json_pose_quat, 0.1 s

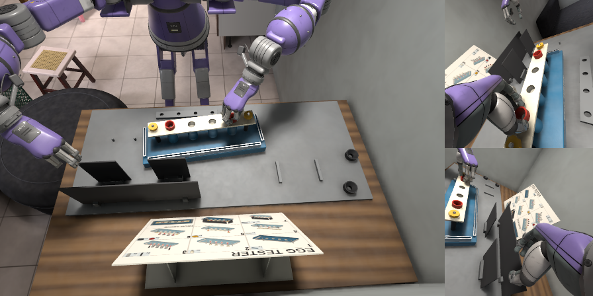R 649 -243 234, 0 0 -100, 53 85 0, 38, tips 15 20 124, 24 73 126, 6 74 125, -10 40 66. L 473 204 144, 0 -1 -100, -71 71 -1, 27, tips 15 -26 125, 24 -67 126, 6 -68 126, -10 -41 60. Base. Camera 966 132 797, -49 4 -87, 6 100 1
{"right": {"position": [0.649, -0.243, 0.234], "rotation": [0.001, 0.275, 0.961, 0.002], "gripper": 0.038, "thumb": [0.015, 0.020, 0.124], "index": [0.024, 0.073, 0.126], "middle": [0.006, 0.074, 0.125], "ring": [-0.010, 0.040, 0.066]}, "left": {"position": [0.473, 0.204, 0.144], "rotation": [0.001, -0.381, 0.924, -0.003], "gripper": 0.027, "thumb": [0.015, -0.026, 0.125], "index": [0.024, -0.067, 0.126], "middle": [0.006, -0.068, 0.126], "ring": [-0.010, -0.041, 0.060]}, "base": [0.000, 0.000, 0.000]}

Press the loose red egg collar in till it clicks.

{"right": {"gripper": 0.039, "thumb": [0.014, 0.020, 0.125], "index": [0.024, 0.074, 0.125]}, "left": {"position": [0.473, 0.204, 0.145], "gripper": 0.030, "thumb": [0.015, -0.024, 0.125], "index": [0.024, -0.069, 0.126], "middle": [0.006, -0.070, 0.126], "ring": [-0.010, -0.041, 0.061]}}
